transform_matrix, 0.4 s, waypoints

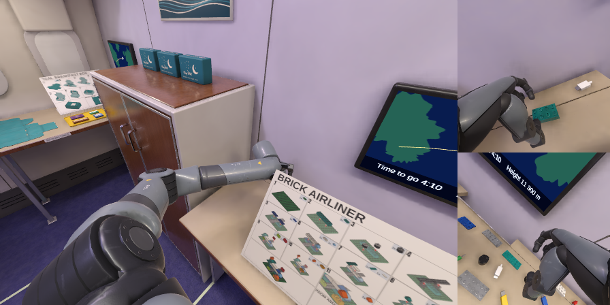R 593 -377 983, 0 0 -100, 98 17 0, 26, tips 17 17 107, 27 75 108, 6 44 75, -13 41 67. L 672 297 838, -1 -25 -97, -98 -17 5, 26, tips 17 -17 108, 27 -76 109, 6 -44 74, -13 -41 67. Base. Head 45 35. Camera 112 62 1394, 58 58 -57, 71 -71 0
right matrix: -0.174 0.985 -0.001 0.593 0.985 0.174 -0.004 -0.377 -0.004 -0.001 -1.000 0.983; gripper: 0.026; thumb: 0.017 0.017 0.107; index: 0.027 0.075 0.108; middle: 0.006 0.044 0.075; ring: -0.013 0.041 0.067
left matrix: 0.176 -0.984 -0.006 0.672 -0.955 -0.169 -0.245 0.297 0.240 0.049 -0.969 0.838; gripper: 0.026; thumb: 0.017 -0.017 0.108; index: 0.027 -0.076 0.109; middle: 0.006 -0.044 0.074; ring: -0.013 -0.041 0.067
base: 0.000 0.000 0.000
head: 0.785 0.611

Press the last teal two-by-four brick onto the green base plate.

right matrix: -0.168 0.986 -0.001 0.593 0.986 0.168 -0.007 -0.377 -0.006 -0.002 -1.000 0.983; thumb: 0.016 0.017 0.108; index: 0.027 0.076 0.108; middle: 0.006 0.044 0.074; ring: -0.013 0.041 0.066
left matrix: 0.176 -0.984 -0.006 0.676 -0.955 -0.169 -0.245 0.290 0.240 0.049 -0.970 0.798; gripper: 0.020; thumb: 0.018 -0.021 0.107; index: 0.026 -0.069 0.109; middle: 0.006 -0.043 0.075; ring: -0.013 -0.040 0.067
base: 0.000 0.000 0.001
